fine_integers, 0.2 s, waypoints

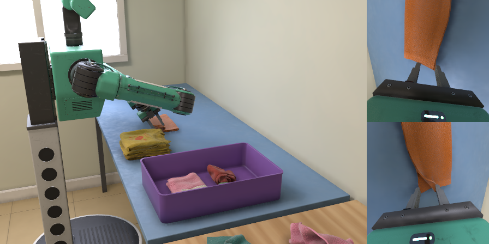R 435 95 35, 49 -1 -87, 87 -1 49, 40. L 431 308 40, 51 1 -86, -86 0 -51, 40. Base. Camera -58 -1732 740, 31 89 -34, 94 -33 -2
43549,9536,3475,19408,19174,5061,4018,43124,30834,4031,-19156,19213,-5168,3956,0,0,0

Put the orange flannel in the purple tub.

42219,9585,3436,19941,19709,4262,4018,41667,30799,4166,-19603,19655,-4566,3956,-2,-6,-1
